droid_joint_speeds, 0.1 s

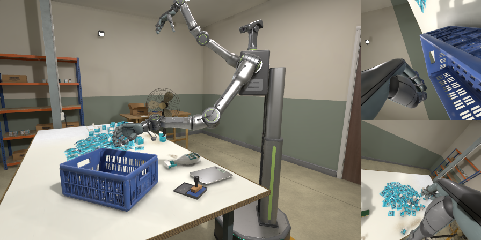R joints 122 8 34 14 -115 26, 710 31 1734, 0 0 -100, 100 0 0, 114, tips 18 -13 147, 25 124 148, 5 125 149, -15 125 145, -33 123 122. L joints 26 30 63 -32 -38 -11, 765 685 1001, 18 91 -37, -98 19 0, 1, tips 18 -46 148, 25 -65 150, 5 -65 149, -15 -66 145, -34 -69 131. Torso joints 926. Camera 176 1616 1310, 25 -95 -17, -97 -25 0

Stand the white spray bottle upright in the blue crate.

[0.00, 0.00, -0.01, 0.00, 0.00, 0.00, 0.00, 0.000, 0.000, 0.000, 0.000, 0.000, 0.000, 0.000, 0.000, 0.000, 0.000, 0.000, 0.000, 0.000, 0.000, 0.000, 0.16, 0.08, 0.48, 1.07, -0.78, -0.71, 0.53, 0.003, 0.052, -0.005, -0.004, -0.038, -0.005, 0.004, -0.050, -0.011, 0.006, -0.054, -0.006, 0.003, -0.035, -0.003, -0.001]
